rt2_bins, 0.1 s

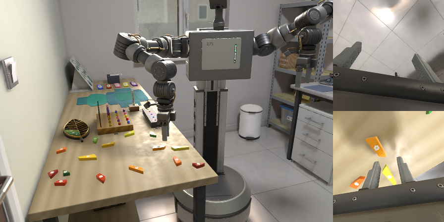R 521 -329 57, -1 0 -100, -97 24 0, 36. L 384 331 238, 0 0 -100, -66 75 0, 110. Base. Camera 1510 -354 515, -94 3 -33, 4 100 -3

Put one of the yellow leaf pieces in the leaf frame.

0 133 142 126 127 128 150 172 128 128 128 128 128 128 0 128 128 128
